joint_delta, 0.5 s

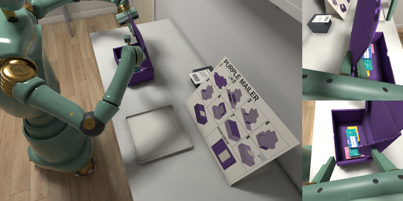R joints 76 46 -45 103 124 -94 -22, 551 -143 163, 15 67 -73, 96 6 26, 85. L joints 100 38 -82 85 138 -58 -49, 618 54 182, 16 -82 -55, -96 0 -28, 9. Torso joints 224. Base. Camera 393 -888 828, 20 59 -79, 95 -32 0

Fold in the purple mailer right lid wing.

R435535511567466543489500 L479566478665295654435496 B500500500
